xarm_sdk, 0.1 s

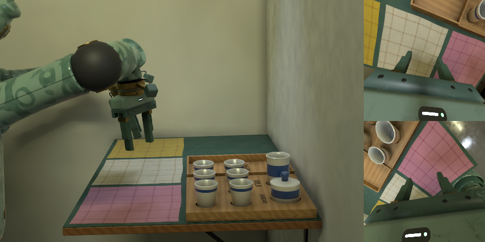R 499 -125 157, 9 -2 -100, -82 -57 -6, 62. L 538 83 135, 28 -6 -96, -23 -97 -1, 62. Base. Camera 240 -1338 467, 29 94 -21, 95 -30 -4
right.set_servo_cartesian([498.9, -124.9, 157.2, -176.3, -3.8, -55.7])
right.set_gripper_position(483)
left.set_servo_cartesian([538.3, 83.2, 134.7, -179.6, -16.5, -13.2])
left.set_gripper_position(478)
base.move(0.0, 0.0, 0.0)

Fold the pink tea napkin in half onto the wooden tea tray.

right.set_servo_cartesian([505.8, -128.3, 154.5, -174.8, -3.9, -64.8])
left.set_servo_cartesian([522.0, 84.1, 131.0, -179.6, -16.3, -13.1])
base.move(0.1, 0.0, 0.0)
